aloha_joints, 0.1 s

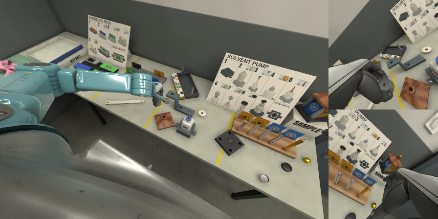R joints 87 61 -107 87 -125 42 -122, 553 -401 203, 0 0 -100, 98 -17 0, 96, tips 15 -12 123, 21 106 124, 4 106 125. L joints 53 58 -75 120 25 -76 82, 443 265 180, 0 0 -100, -97 -25 0, 30, tips 15 -23 124, 24 -68 125, 6 -68 125. Torso joints 431. Base. Camera 96 36 678, 51 28 -81, 49 -87 0
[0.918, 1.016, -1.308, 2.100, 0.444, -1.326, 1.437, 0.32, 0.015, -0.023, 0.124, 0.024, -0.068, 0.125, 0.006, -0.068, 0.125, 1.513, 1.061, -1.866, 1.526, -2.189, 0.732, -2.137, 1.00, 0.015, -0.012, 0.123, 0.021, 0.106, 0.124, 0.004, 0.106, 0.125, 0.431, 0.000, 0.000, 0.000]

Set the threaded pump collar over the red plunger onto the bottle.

[0.961, 0.825, -1.286, 2.094, 0.443, -1.564, 1.514, 0.16, 0.016, -0.038, 0.121, 0.023, -0.061, 0.124, 0.006, -0.062, 0.123, 1.512, 1.062, -1.866, 1.525, -2.189, 0.731, -2.138, 1.00, 0.015, -0.012, 0.123, 0.021, 0.106, 0.124, 0.004, 0.106, 0.125, 0.431, 0.000, 0.000, 0.000]
